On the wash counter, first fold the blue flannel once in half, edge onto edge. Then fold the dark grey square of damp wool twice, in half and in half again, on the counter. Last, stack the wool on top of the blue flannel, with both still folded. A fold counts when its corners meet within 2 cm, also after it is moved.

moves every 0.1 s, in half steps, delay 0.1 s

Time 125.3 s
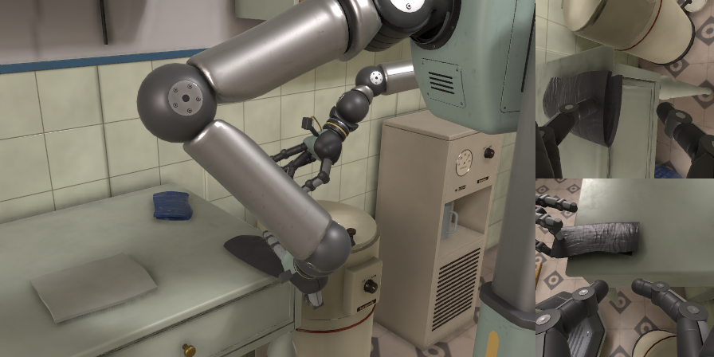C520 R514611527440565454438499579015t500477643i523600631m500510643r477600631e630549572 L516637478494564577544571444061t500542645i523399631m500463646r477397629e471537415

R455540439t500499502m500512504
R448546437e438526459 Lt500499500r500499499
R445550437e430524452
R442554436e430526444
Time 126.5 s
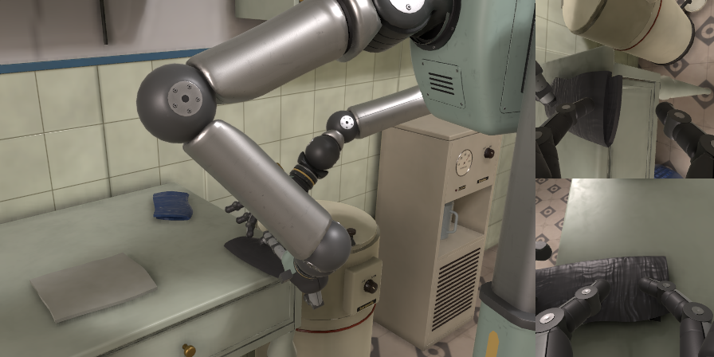C520 R495628506439564454439499579028t500476645i523603629m500522646r477603629e610559555 L516637478494564576544571444062t500541645i523398629m500462646r477399630e471537415

hold
hold
hold
R502500499
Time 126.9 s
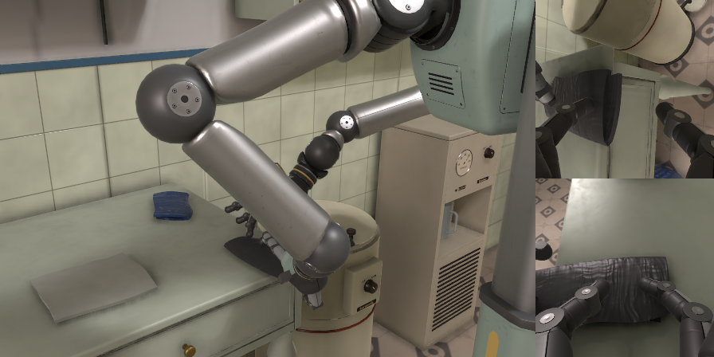C520 R495628506439564454439499579028t500476645i523603629m500522646r477603629e610559555 L516637478494564576544571444062t500541645i523398629m500462646r477399630e471537415

R500504500
R498506501
R500508500
R502508499
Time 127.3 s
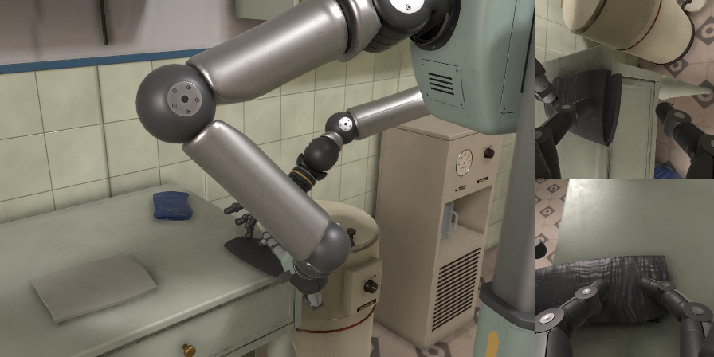C520 R494630506439564454439499579028t500476645i523603629m500522646r477603629e609559554 L516637478494564576544571444062t500541645i523398629m500462646r477399630e471537415

R502508499
R502508499
R503506497
R503506497
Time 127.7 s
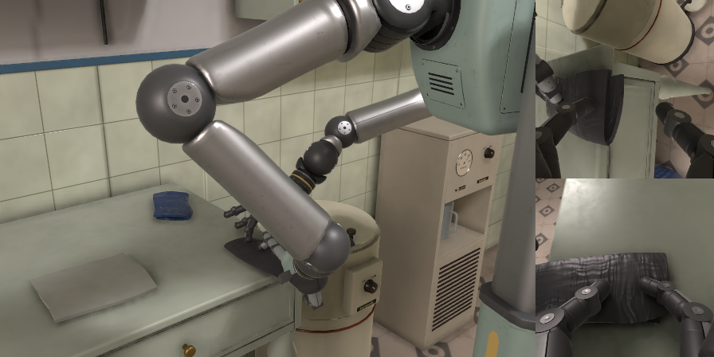C520 R494632506439564454439499579028t500476645i523603629m500522646r477603629e609560553 L516637478494564576544571444062t500541645i523398629m500462646r477399630e471537415

R504506499
R504506499
R504508499
R502498499500500500500
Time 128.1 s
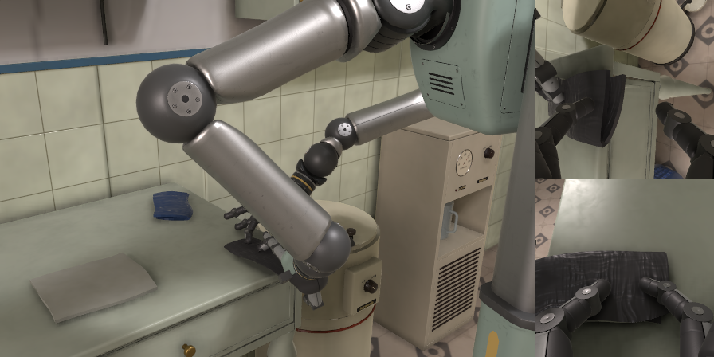C520 R494633506438564454439499579028t500477645i523603629m500522646r477603629e609560553 L516637478494564576544571444062t500541645i523398629m500462646r477399630e471537415

hold
hold
hold
hold
